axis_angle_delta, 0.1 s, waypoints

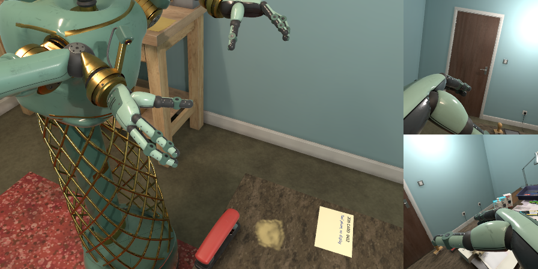R 421 -237 356, 79 39 -47, 46 -89 4, 73, tips 50 16 102, 19 101 98, 3 102 104. L 462 -5 420, 51 -72 -47, -86 -45 -25, 81, tips 13 10 103, 18 -89 104, 3 -89 105. Camera 636 -574 680, -35 68 -64, 89 45 0

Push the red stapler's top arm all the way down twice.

right position: 0.0 0.0 0.0; rotation: -0.35 -0.88 -0.33 0.1; gripper: 4.2; thumb: 0.8 5.8 -3.1; index: 0.3 1.8 -1.5; middle: 0.0 2.2 -1.4
left position: 0.0 0.0 0.0; rotation: -0.64 -0.76 0.07 0.1
